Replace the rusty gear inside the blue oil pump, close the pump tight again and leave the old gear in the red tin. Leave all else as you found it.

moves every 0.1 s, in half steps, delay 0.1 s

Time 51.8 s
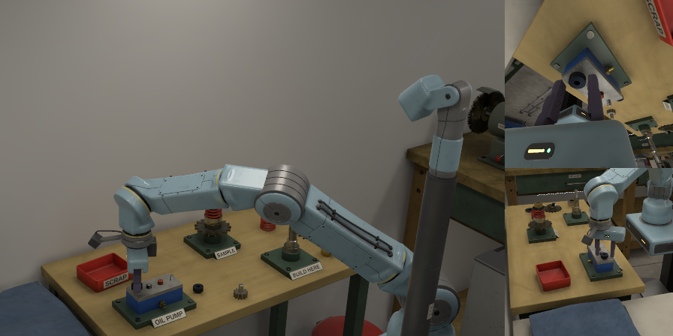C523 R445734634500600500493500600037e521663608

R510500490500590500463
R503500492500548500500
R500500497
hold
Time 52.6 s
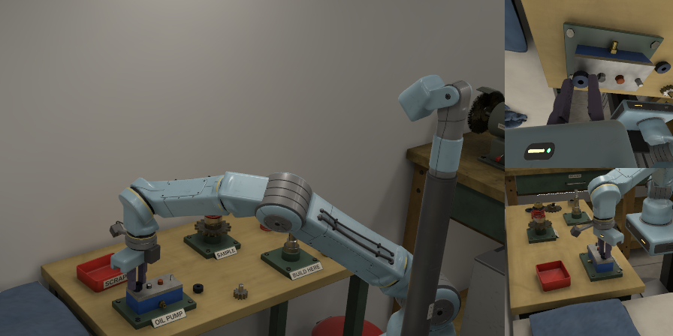C523 R447734632500600500554500584023e521664601

R490500503500404500500
R489500502500388500500
R488500499502384501500
R490500497502388501500
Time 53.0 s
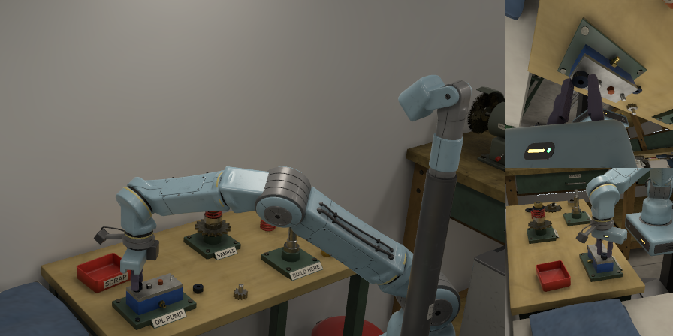C523 R446734633500600500500500600023e521663607

R491500496502388501500
R491500491502388501500
R493500490502386501500
R495500489502384501500
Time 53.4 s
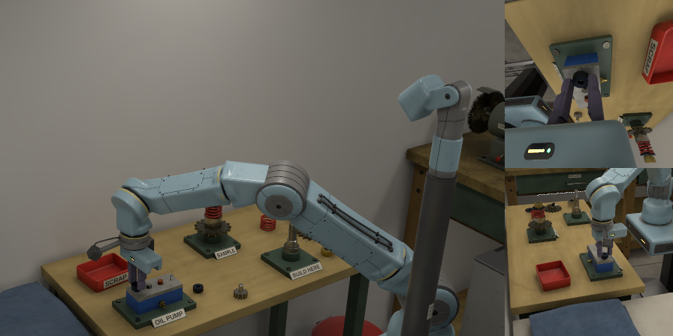C523 R444734632500600500426500567023e521662613

R498500489502384501500
R501498488502388501500
R502498487502388501500
R505498489502388501500
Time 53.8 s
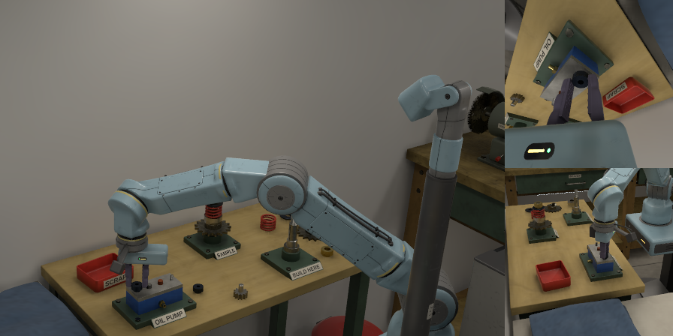C523 R443734629501600500401501486023e521662618

R507498490500386503500
R509498491500388503500
R510498493502386501500
R511498495500388500500
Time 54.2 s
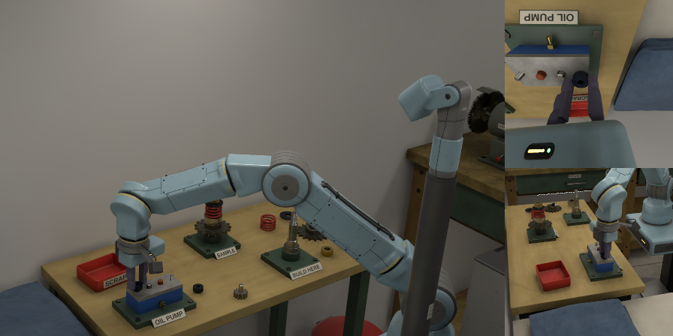C523 R444734627500600500445500416023e523660623

R511498498500388500500
R510498500502386501500
R510498503502388501500
R509498504502390501500
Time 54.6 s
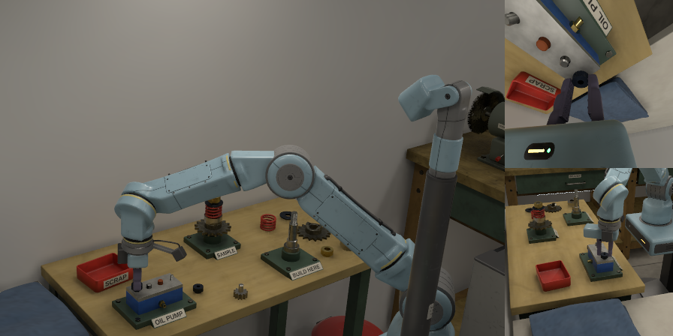C523 R447734627500600500526500403023e525658629

R508498506502392501500
R505498506502392501500
R504498508502394501500
R501498508502394501500
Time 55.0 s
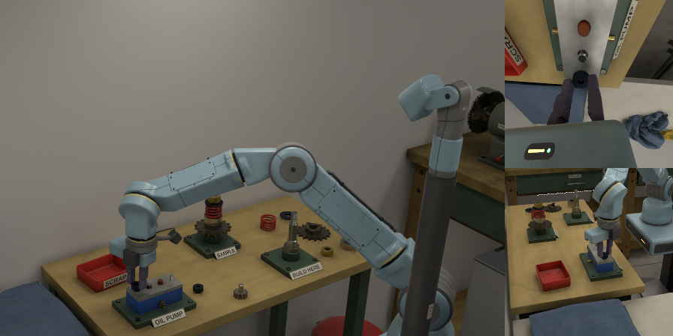C523 R448734629501600500588499453023e526658635

R500498507500396503500
R499498509500396503500
R497498508500396503500
R495498506502398501500
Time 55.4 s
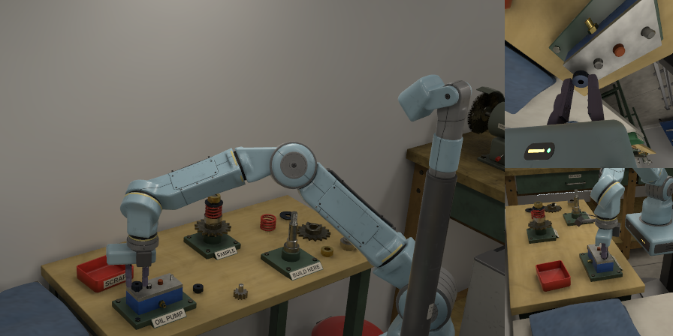C523 R449734631500600500596500529023e527660640

R494498505500402500514e496518529
R495498504500430500500e496518529
hold
R506500499497524500500e506490492
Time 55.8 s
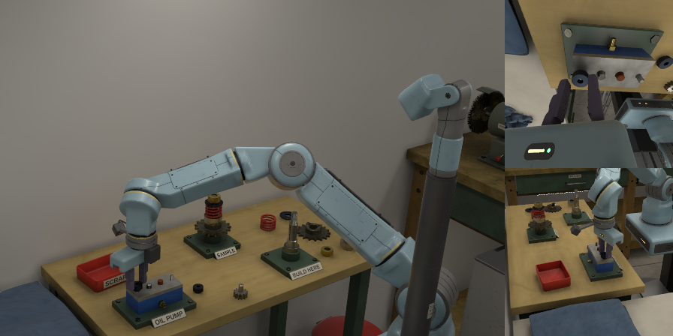C523 R448734632500600500556499583034e526663646

R511500498497570500500
R514500498500594500500
R509502491498598499500
R505500486498600499500
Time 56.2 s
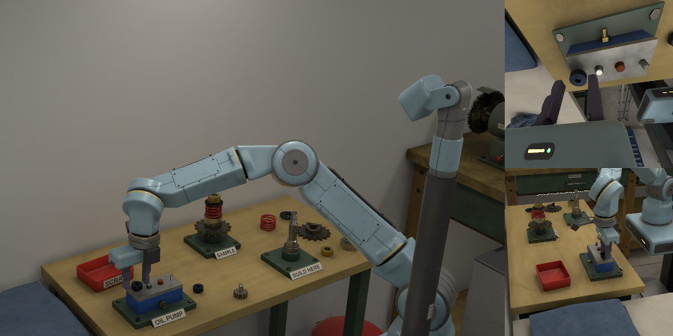C523 R449734632500600500584500554037e528660643

R502500484500600500500
R499500484500604500500
R496500485498606499500
R492500487498606499500
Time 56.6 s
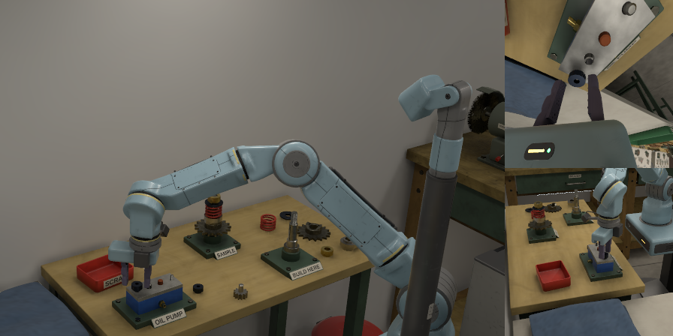C523 R450734629500600500598500481037e528657637

R491500489500608500500
R488500489500608500500
R487500491498610499500
R485502497498612499500
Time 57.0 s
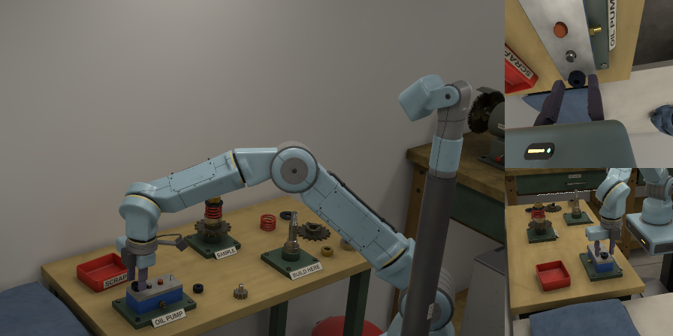C523 R448734626500600500554500416037e526657630

R484500498498612499500
R484500501498612499500
R484500505500612500500
R486500509500616500500
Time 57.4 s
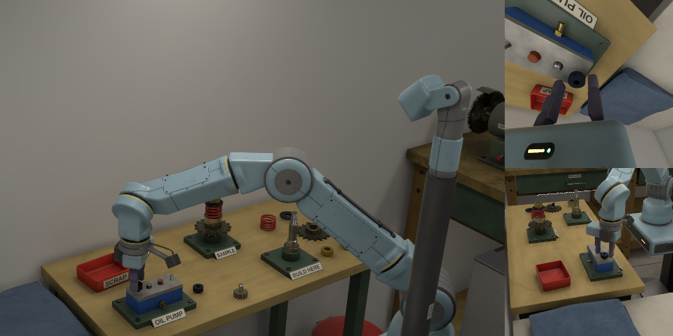C523 R445734626500600500474500404037e524659624

R487500511498612499500
R489502515498614499500
R494502515498614499500
R498500516498612499500
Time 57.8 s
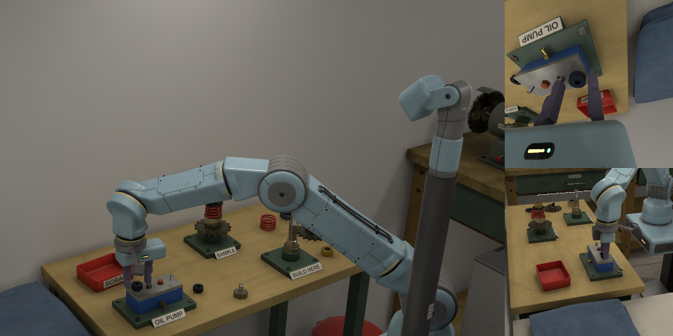C523 R442734628500600500409500458037e521662619

R501500516498612499500
R503502517498614499500
R507500515500614500500
R509500514500612500500
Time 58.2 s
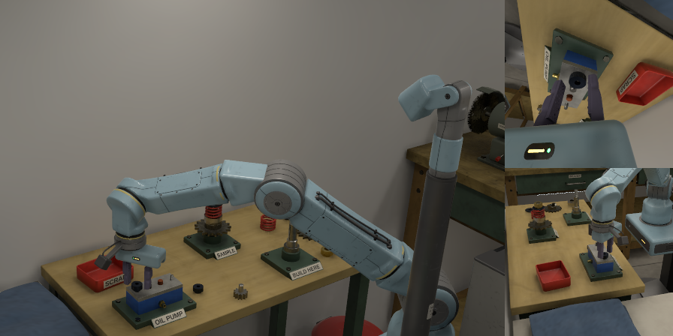C523 R442734631500600500409500541037e520663615

R513500509498612499500
R516500509498614499500
R516502505500614500500
R516500499500612500500
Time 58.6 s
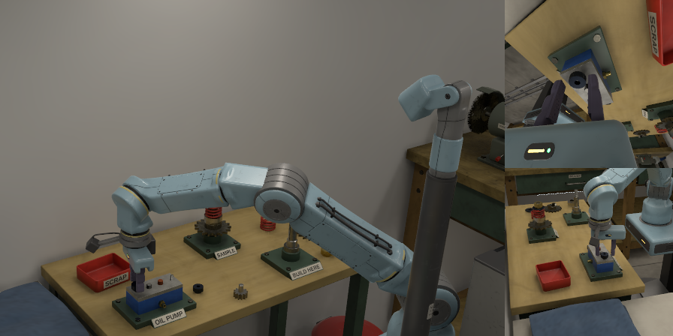C523 R445734634501600500470500595037e521663610

R513500492498614499500
R509500491498596499463
R503500492500550500500
R501500496500514500500
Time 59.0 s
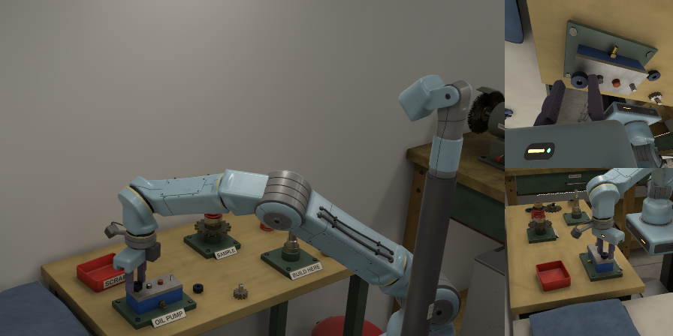C523 R447734633500600500548500588037e521664602

hold
hold
hold
hold
